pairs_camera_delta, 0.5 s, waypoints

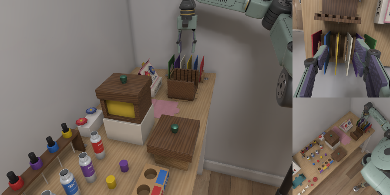R 192 -233 946, 7 88 48, -96 -8 28, 50. Base. Camera 497, -9 -84 -53

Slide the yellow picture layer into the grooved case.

position x=+8 y=-18 z=+33 rotation rx=+0.4 ry=+3.8 rz=+2.3 | base forward=+0 left=+0 turn_left=+0.0
